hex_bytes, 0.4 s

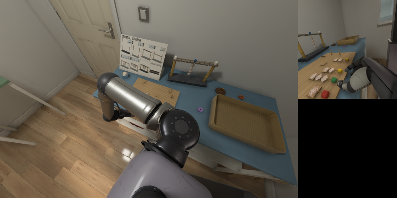R -84 641 330, 40 50 77, 89 -3 -45, 17, tips 12 19 104, 13 60 105, 5 37 62, -8 34 55. Base. Head -55 58. Camera 1491, 0 85 53, 100 0 0

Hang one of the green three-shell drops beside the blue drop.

7F3809896800800800CA8800800800800800800800800800800800800800800800800800
